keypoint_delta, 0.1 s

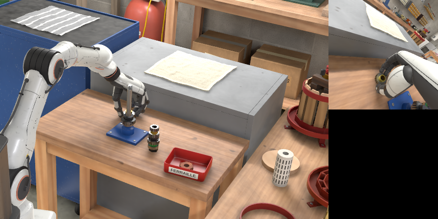R -66 1066 1930, 1 100 1, 91 -1 40, 44, tips 21 34 177, 34 100 178, 8 98 179, -14 57 94, -30 56 84. Camera 1088, 3 48 88, 100 -7 0

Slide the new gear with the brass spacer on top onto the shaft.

R500502499516500507485500494t501513497i499493498m500494497r500500496l500500496
